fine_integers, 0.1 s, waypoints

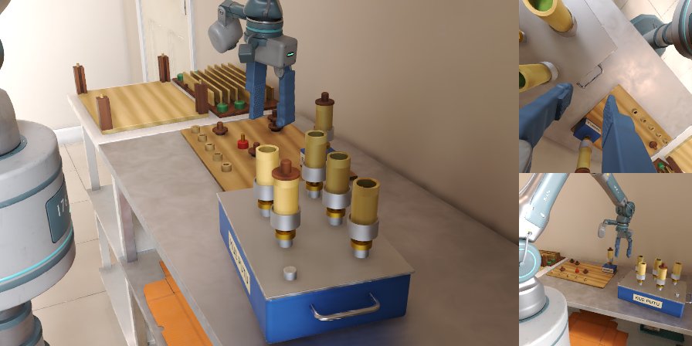R 556 -36 219, -6 7 -100, -69 72 10, 52. Base. Camera 456 -1042 572, 9 90 -43, 99 -10 -1
55619,-3580,21912,11649,-28800,-1455,5194,0,0,0

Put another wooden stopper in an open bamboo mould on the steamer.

55712,-117,20607,11558,-28837,-1696,5194,24,17,0
